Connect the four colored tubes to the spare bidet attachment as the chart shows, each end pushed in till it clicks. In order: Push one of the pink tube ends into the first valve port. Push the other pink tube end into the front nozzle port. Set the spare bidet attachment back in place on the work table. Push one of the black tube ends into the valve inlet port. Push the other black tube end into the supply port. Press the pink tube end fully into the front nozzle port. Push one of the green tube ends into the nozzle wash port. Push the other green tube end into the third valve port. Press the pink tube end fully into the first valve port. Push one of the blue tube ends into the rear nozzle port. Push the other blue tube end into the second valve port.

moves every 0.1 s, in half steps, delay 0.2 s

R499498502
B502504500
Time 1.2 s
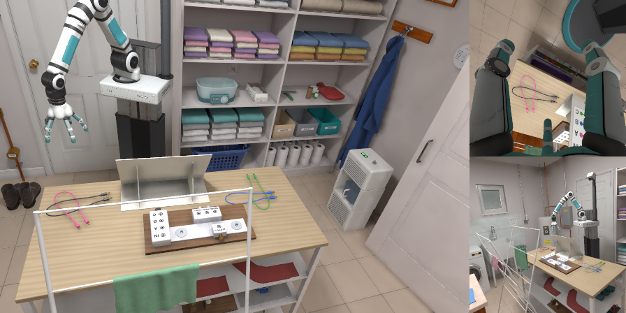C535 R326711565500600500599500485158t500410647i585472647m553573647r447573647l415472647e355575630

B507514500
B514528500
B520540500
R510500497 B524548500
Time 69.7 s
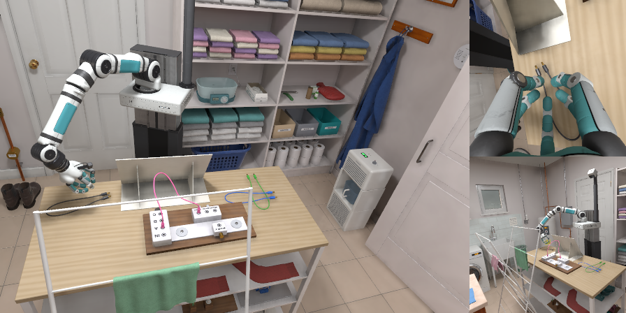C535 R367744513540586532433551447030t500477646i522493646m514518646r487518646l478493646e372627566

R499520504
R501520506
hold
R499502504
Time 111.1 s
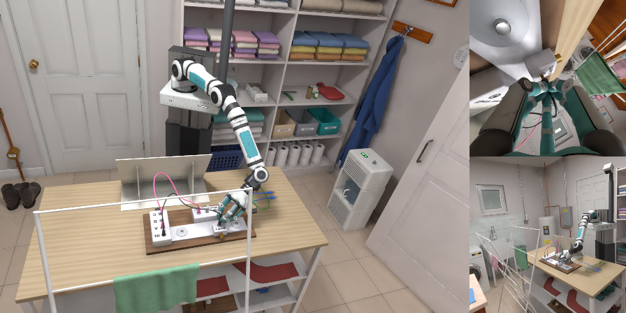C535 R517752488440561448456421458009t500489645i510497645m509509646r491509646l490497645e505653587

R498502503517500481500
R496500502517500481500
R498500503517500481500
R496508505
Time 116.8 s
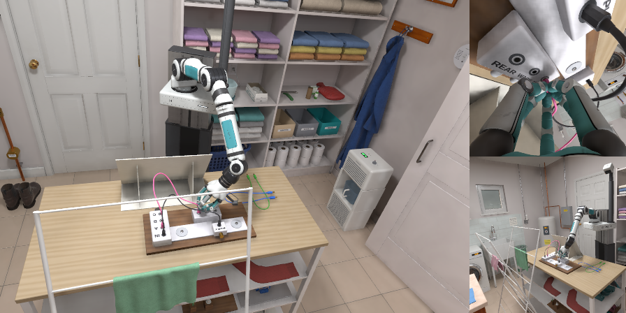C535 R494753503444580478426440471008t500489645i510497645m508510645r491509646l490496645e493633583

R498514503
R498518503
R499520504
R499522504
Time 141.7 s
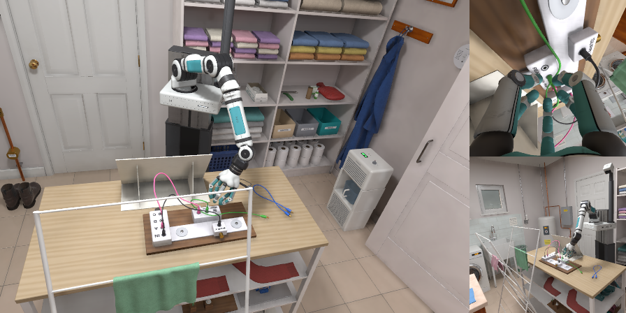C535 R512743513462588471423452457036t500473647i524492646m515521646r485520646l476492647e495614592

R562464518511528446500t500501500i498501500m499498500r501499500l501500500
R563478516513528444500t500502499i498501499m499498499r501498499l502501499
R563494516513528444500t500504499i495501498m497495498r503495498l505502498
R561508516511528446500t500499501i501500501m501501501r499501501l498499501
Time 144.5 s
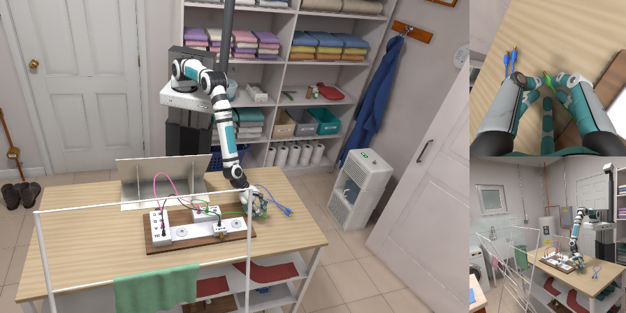C535 R564766518562578489423563515029t500478646i522493647m514518647r486518647l479493646e494638582

R509510502
R506508502t500501500i498501500m499498500r501499500l501501500
R502504501t500505500i495502500m497496500r503496500l505502500
R498504503t500508500i495502500r505494500l508503500
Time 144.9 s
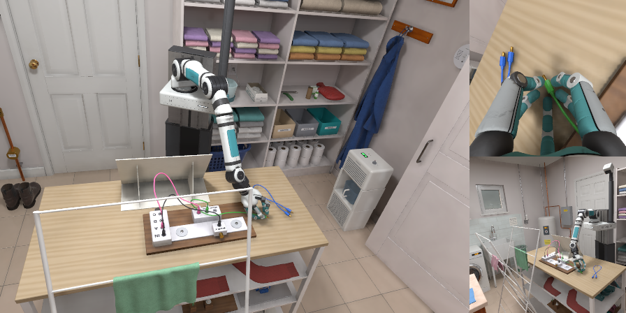C535 R567769517562578489424563515026t500478646i521493647m513516646r487517646l479493647e495642582

R495502504t500505500i494502499m497497500r503497500l505501500
R493502502t500505500i494502500m497497500r503497500l505502500
Rt500501500i498500500m499501500r501500500l501500500
R495500504t500503498i496501497m496498498r504497498l505502497
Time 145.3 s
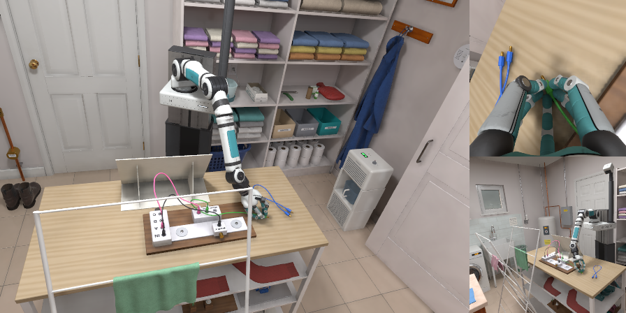C535 R566770517562578489424563515015t500485647i515495647m511512646r490512646l485495647e495643582

Rt500506497i493502495m494495496r506494496l508503495
hold
R500496503i495502498r506495497l506502498
R500492503
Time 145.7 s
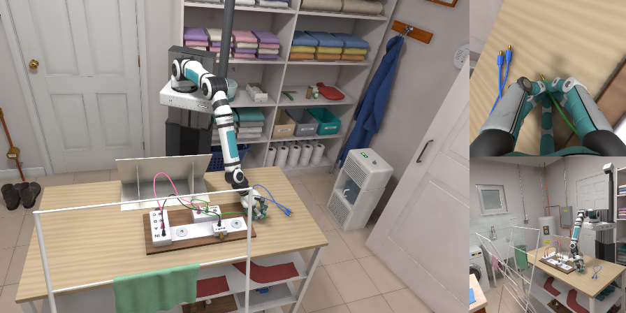C535 R566770518562578489424563515009t500489645i511497644m510509645r490509645l490497644e495643582

R499486502
R499478502
R499470502
R500464503
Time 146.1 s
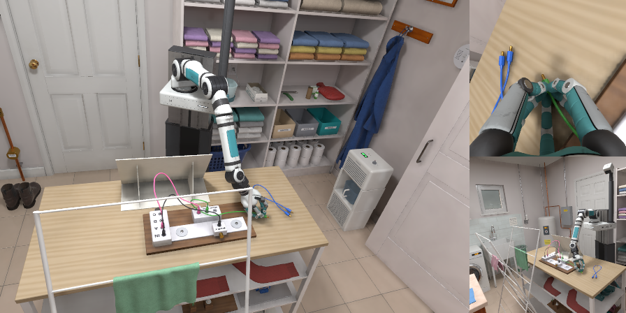C535 R566767517562578489424563515008t500489645i511497645m510509645r491508646l490498645e495641582

R500458503
R502454501
R502456501
R502462501
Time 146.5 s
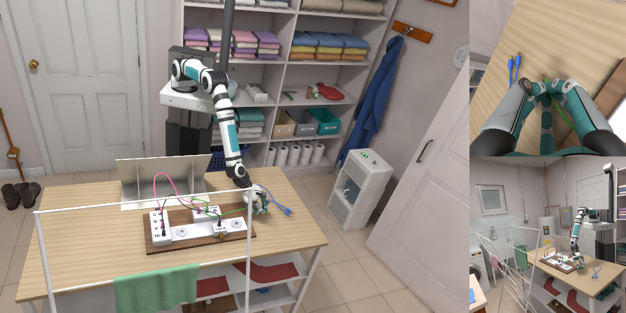C535 R566760517562578489424563515008t500489645i511497645m510509645r491508646l490498645e494634583

R500476503
hold
hold
hold
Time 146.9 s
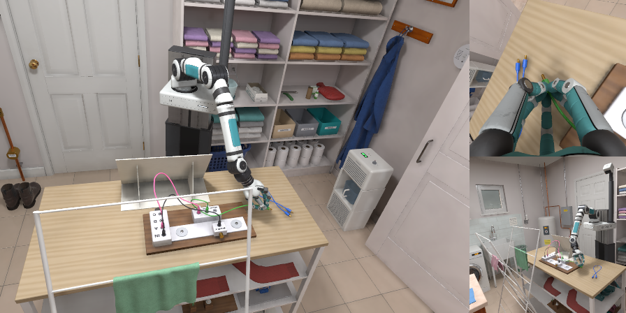C535 R567755517562578489424563515008t500489645i511497645m510509645r491508646l490498645e494630584

R492476501497496500500
R486452499493490500500
R478434499487482500500
R474428498482472504500
R472420496476464505500
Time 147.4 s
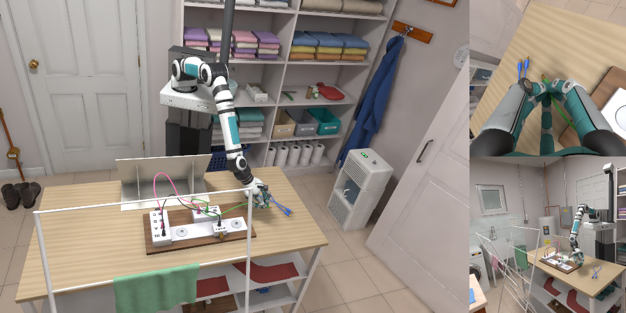C535 R564747517563577489423563506008t500489645i511497645m510509645r491508646l490498645e492624585

R472418496475460506500
R472422496475458506500
R471426498472458506500
R470428500472458506500
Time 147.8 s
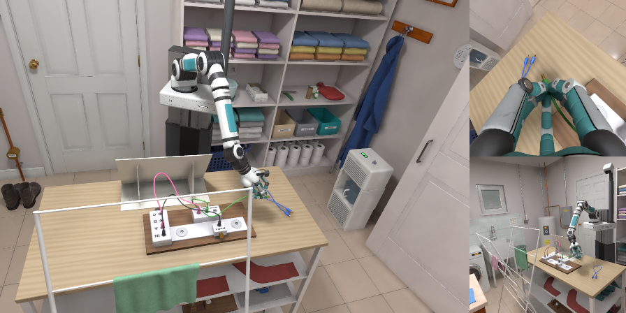C535 R560733516562578492423559477008t500489645i511497645m510509645r491508646l490498645e487613588

R469430501474458508500
R468434503475460509500
R465434503475460509500
R465436503475458509500
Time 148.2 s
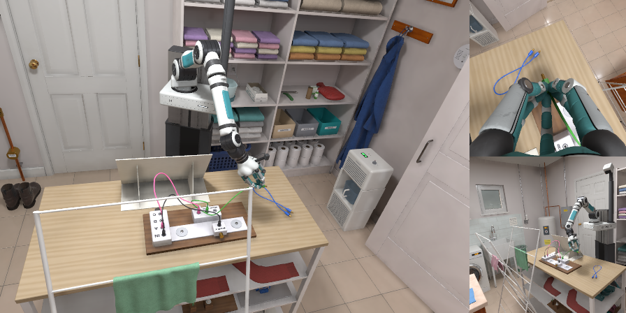C535 R553718515560580495432547444009t500489645i511497645m510509645r491509646l490497645e482603592

R466436504475458509500
R468436503474458510500
R466436502476458512500
R465436503476460512500
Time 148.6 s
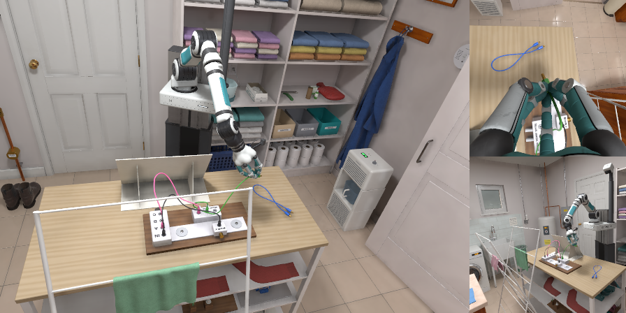C535 R546705516556583497451530418009t500489645i511497645m510509645r491509646l490497645e478595597

R465434503476460512500
R465434503476458512500
R464432505476458515500
R462428504476460515500
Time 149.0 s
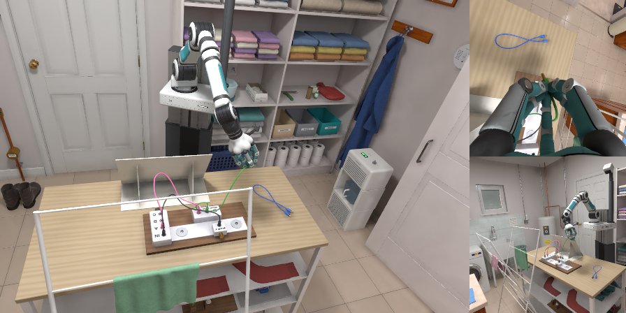C535 R538690516548588497481508402009t500489645i510497645m510510645r490509646l490497645e474589602

R462426504476462515500t500502499m495497498l504501498
R461428505476464515500m494496497l505501497
R462432506479468514500t500503499
R466440504483474512500t500502499m495497497r506497497l504501498
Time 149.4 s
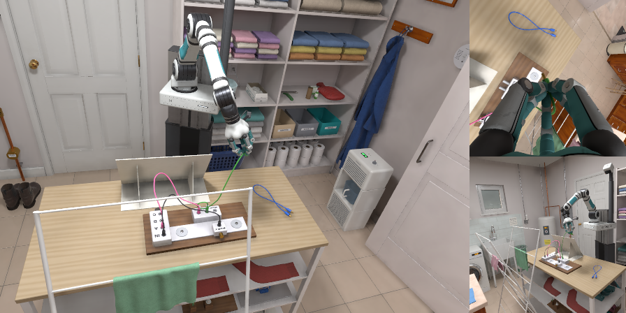C535 R530675516540592494509489401009t500489645i510497645m510510646r490509646l490497645e471582610

R473450502488480509500i497500499m496497498r505498498l503500499
R483470502494488505500i498500499
Ri497501499r506497497
Rt500503499i496501498m495496497r506496496l504501497
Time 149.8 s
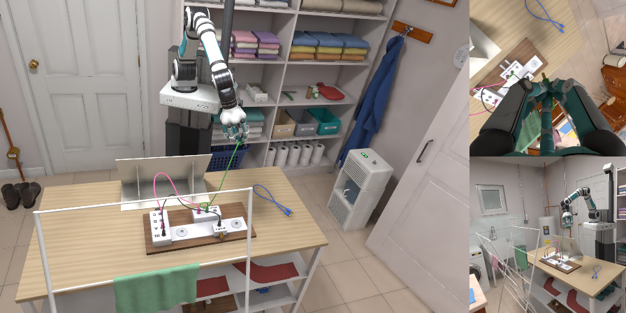C535 R524665516535593491525481405010t500489645i511497645m510510646r490509647l490497645e468579614

Ri495501498r507495496l505502497
Rm494495496
B503493500
Rt500504498 B509480500
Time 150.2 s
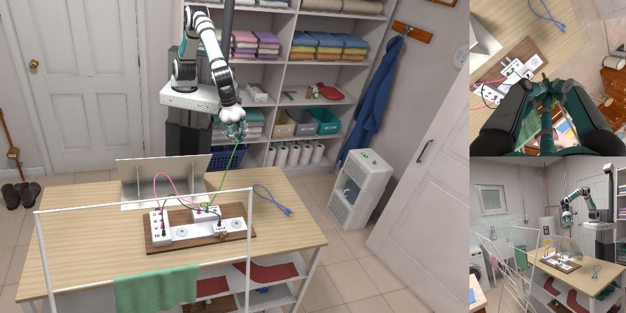C535 R524666516535593491525482405010t500489646i510497645m509510646r490509647l490497645e468579614

Ri495501497 B516466500
R486496499498500499500 B521456500
B523451500
B522453500
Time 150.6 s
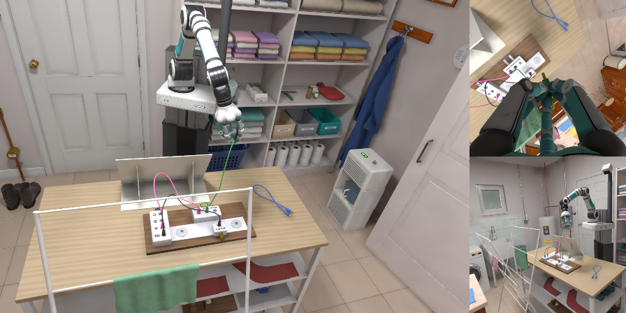C535 R514665514534593491525481405009t500489646i510497645m509510646r490509647l490497645e455578611

B518461500
B512474500
B505489500
hold
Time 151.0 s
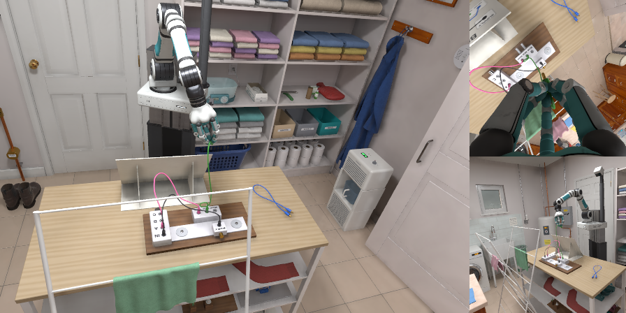C535 R493666507535593491525481405009t500489646i510497645m509510646r490509647l490497645e437579605

hold
hold
R493498500
hold
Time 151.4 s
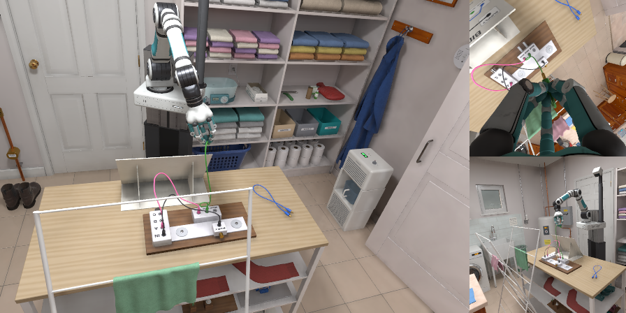C535 R494665508534593490526481405009t500490645i510497645m509510646r490509646l490498645e437579605

hold
hold
hold
R482510497500494500500
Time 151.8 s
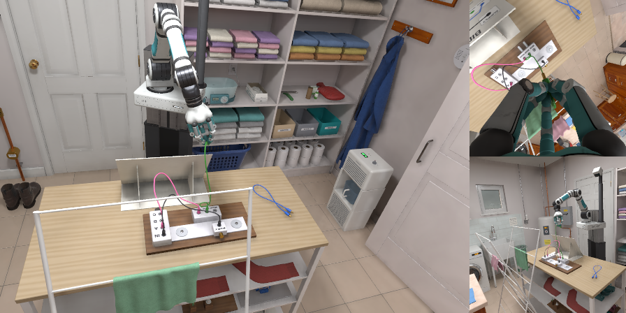C535 R493666507535593491525481405009t500490645i510497645m509510646r490509646l490498645e437579605

R463522489501488498500
R446534481501482498500
R437540480500476497500
R430548476499470494500
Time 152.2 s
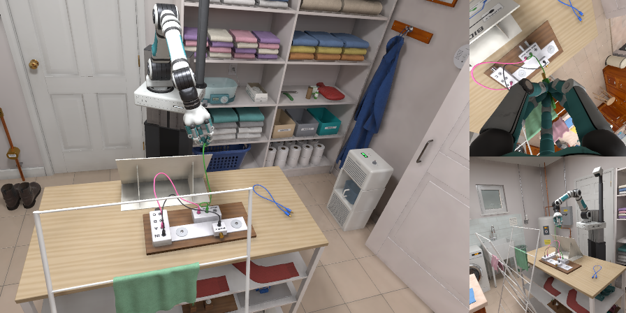C535 R488669505535593493531482407009t500490645i510497645m509510646r490509646l490498645e435581602

R424552474496464492500
R420556473494460488500
R420556473491458485500
R420554473486458482500
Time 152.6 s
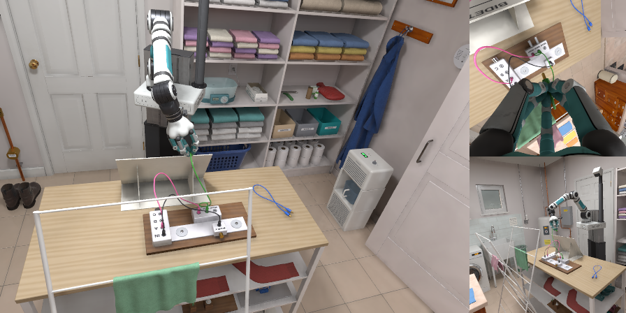C535 R473680500540591501551478417009t500490645i510497645m510510646r490509646l490498645e430587592

R420550476482458481500
R418546475480460480500
R420544476477462480500
R421546477474462478500
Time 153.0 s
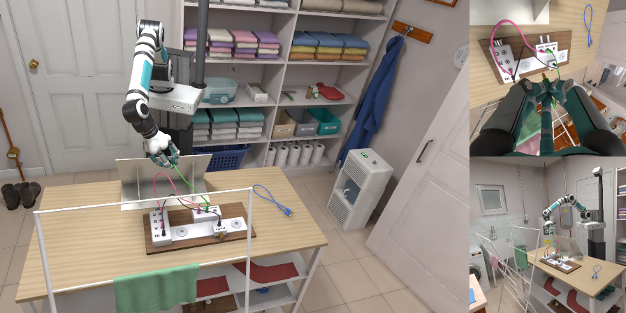C535 R457691494551586506570463439009t500490645i510497645m510510646r490509646l490498645e421596582

R426550481471464478500
R437560487471464478500
R449572494473464476500
R460584500473466476500
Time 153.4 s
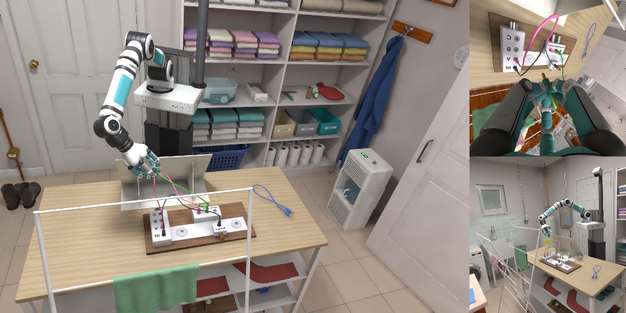C535 R441702489562578507575442468009t500490645i510497645m510510646r490509646l490498645e411608574

R466592504473470476500
R473594509476476479500
R480596513481482485500
R491594518489490491500
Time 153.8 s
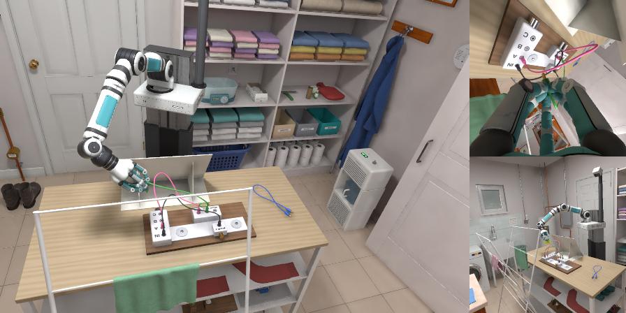C535 R433723488574566509567425501008t500490645i510497645m510510646r490509646l490498645e404626567

R504590521
R523574523
R540552520
R547530518
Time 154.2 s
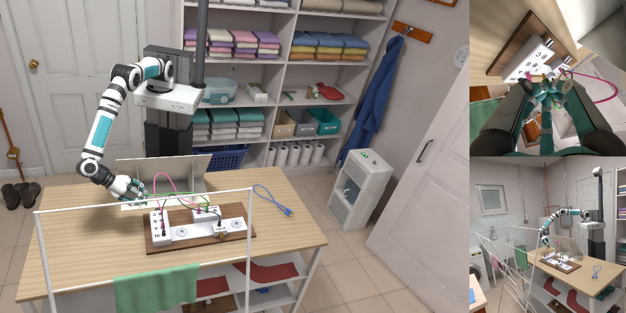C535 R434742492576564510563423508008t500490645i510497645m510509646r490509646l490498645e403638564

R543516516
R540506510
R533502510l505501497
R518500506
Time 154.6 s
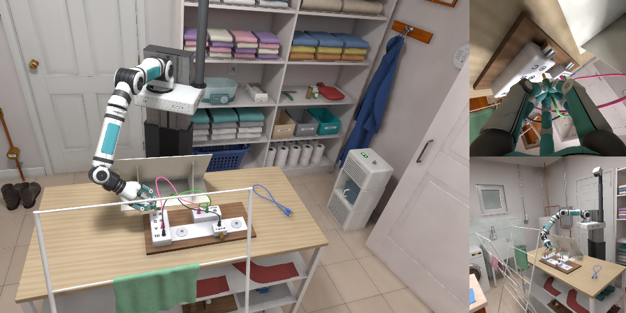C535 R443747495576564510564423508008t500490645i510497645m510509646r490509646l490498645e407637563

R505498504
R499498502
hold
hold
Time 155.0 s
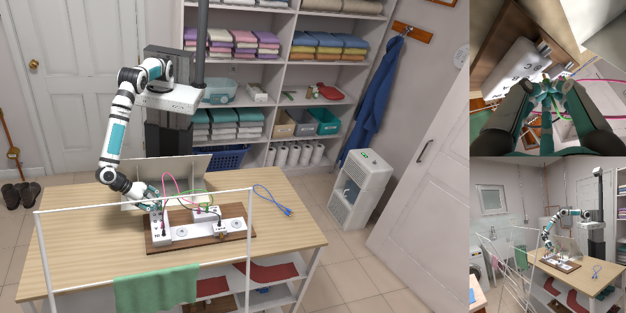C535 R446747495576564510564423508008t500490645i510497645m510509646r491509646l490497645e409637563

hold
hold
hold
hold
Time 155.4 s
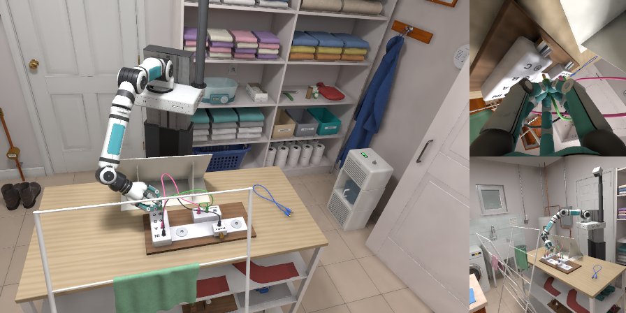C535 R446747495576564510564423508009t500490646i510497645m510509646r491509647l490497645e409637563

R498500503495498506500
R499502504490498513500
R502504504488500516500
R500504503489500514500
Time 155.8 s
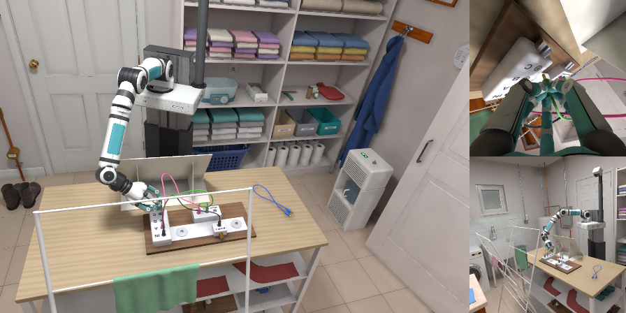C535 R446748495574567509566425510009t500490646i510497645m510510646r490509647l490497645e410634563

R500506503493500510500
R498508503
R498510503
R498510503
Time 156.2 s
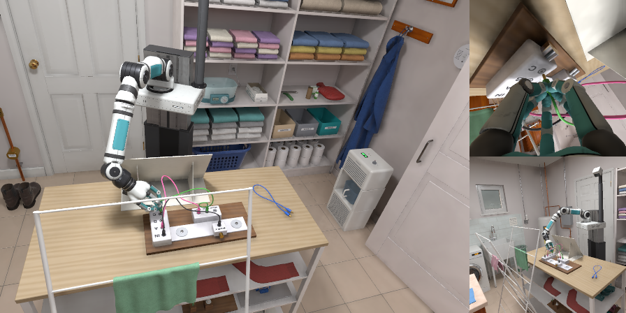C535 R446750495568573504572432514009t500490646i510497645m510510646r491509647l490497645e411631564

R499510502
R499508502
R499508502499502512500
R499510504497502520500
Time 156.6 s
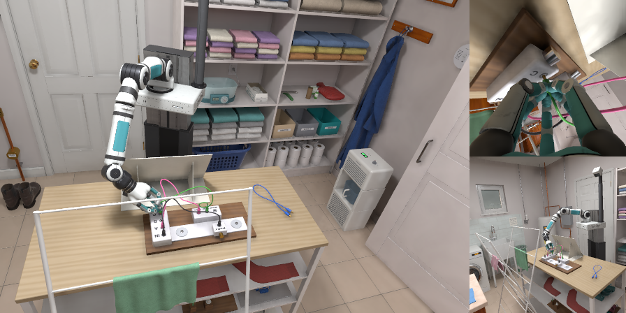C535 R446752495568573504572432514009t500490646i510497645m510510646r490510647l490497645e411633564

R501512506498500516500
R498518506500500507500
R498524506
R498526506
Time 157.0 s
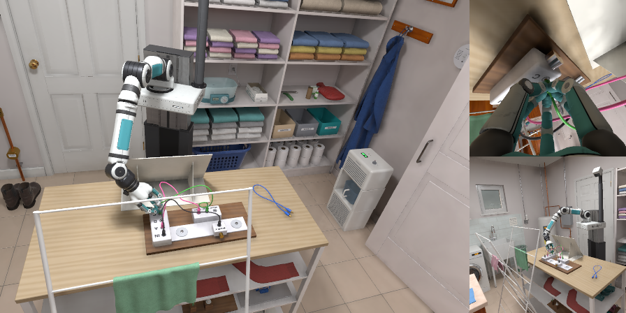C535 R446754495561579502578439515010t500490645i510497645m509511646r490510647l490498645e413630564

R501520506r507493495
R500518507
Rl505500498
hold
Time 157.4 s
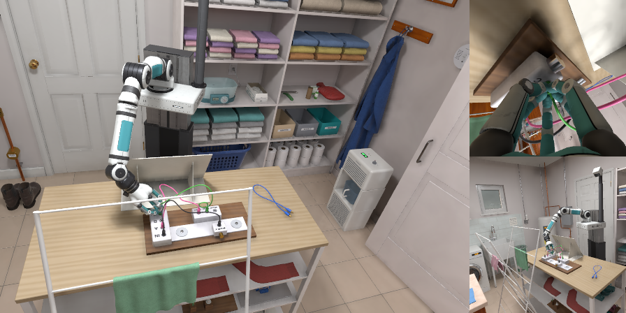C535 R446755495561579502578439515011t500490645i510498644m509512646r490512647l491499644e413632564

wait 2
R502510504t500502499i496500498r507492495l504500498
R503506502t500497500i502498500m499497498r504497497l498498500
R500504503t500489501i510496502m503504500r499504499l490495501
R498506503t500486501i513495502m505508501r495508500l486494502
R496504505t500489501i511496502m505508501r495508500
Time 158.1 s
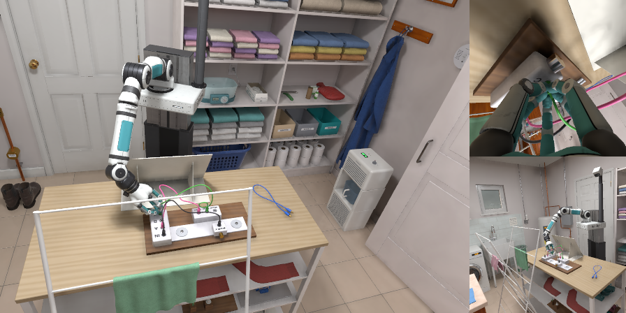C535 R446755495561579502578439515013t500488645i511497645m510512646r490512647l489498645e413632564

R495500504t500493501m505507501r496507500
Rt500492502m503503500r498503500
R493500502t500492503m501500500
R493500502t500492503r500499500
